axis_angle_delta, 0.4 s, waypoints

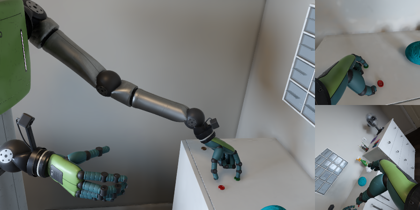R 474 -234 243, 83 55 -7, 55 -83 -3, 96, tips 15 -12 123, 21 106 124, 4 106 125, -13 107 122, -28 104 102. L 791 69 21, 17 -56 -81, -91 -41 9, 47, tips 15 -4 123, 15 -89 124, 6 -43 74, -10 -40 66, -21 -39 60. Camera 615 -766 674, -8 89 -45, 99 13 7

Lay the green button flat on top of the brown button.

right position: 0.0 0.0 0.0
left position: -2.4 1.3 -0.2; rotation: 0.26 0.60 0.76 0.7; thumb: 0.0 0.0 0.0; index: 0.0 0.0 0.0; middle: 0.0 0.0 -0.1; ring: 0.0 0.0 -0.1; little: 0.0 0.0 -0.1
